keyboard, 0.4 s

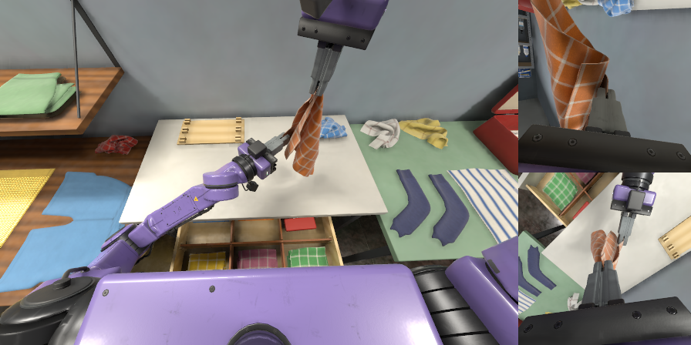R 107 180 296, 0 100 0, -88 0 47, 3. L 67 354 326, 74 0 67, -67 0 74, 2. Base. Camera 672, 0 85 53, 100 0 0

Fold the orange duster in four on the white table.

R> r36 z3 L> r36 x2
